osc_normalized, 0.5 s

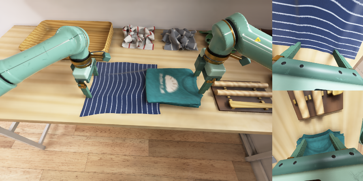R 538 -229 830, 0 0 -100, -100 0 0, 78. L 537 207 793, 0 -1 -100, -100 0 0, 110. Base. Head 3 54. Camera 194 3 1237, 58 3 -81, 5 -100 0

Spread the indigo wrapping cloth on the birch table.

[0.000, 0.000, -0.004, 0.000, 0.000, 0.000, -0.42, -0.010, 0.172, 0.000, 0.000, 0.000, 0.000, -1.00, 0.000, 0.000, 0.000, 0.000, 0.000]
